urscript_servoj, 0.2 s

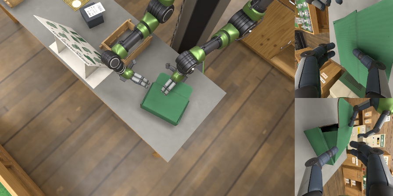R joints 38 5 79 25 -99 -104, 454 -298 155, 30 88 -37, 24 30 92, 29, tips 0 -23 145, 12 23 146, -12 23 147. L joints -46 15 81 1 -99 9, 473 -175 169, 48 -36 -80, -64 48 -60, 43, tips 0 31 145, 12 -30 146, -12 -30 147. Torso joints 801. Base. Camera 831 -288 1167, -29 1 -96, -12 99 5
servoj([0.6611, 0.0911, 1.3872, 0.4445, -1.7259, -1.8125]) # right
rq_move(196) # right
set_thumb([0.000, -0.023, 0.145]) # right
set_index([0.012, 0.023, 0.146]) # right
set_middle([-0.012, 0.023, 0.147]) # right
servoj([-0.8107, 0.2651, 1.4154, 0.0118, -1.7340, 0.1632]) # left
rq_move(167) # left
set_thumb([0.000, 0.031, 0.145]) # left
set_index([0.012, -0.030, 0.146]) # left
set_middle([-0.012, -0.030, 0.147]) # left
set_torso([0.801])
set_base([0.000, 0.000, 0.0000])

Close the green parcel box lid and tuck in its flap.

servoj([0.7643, -0.0096, 1.3883, 0.5426, -1.8292, -1.9060]) # right
rq_move(195) # right
set_thumb([0.000, -0.024, 0.145]) # right
set_index([0.012, 0.022, 0.146]) # right
set_middle([-0.012, 0.024, 0.147]) # right
servoj([-0.8102, 0.2651, 1.4150, 0.0118, -1.7331, 0.1633]) # left
rq_move(165) # left
set_thumb([0.000, 0.032, 0.145]) # left
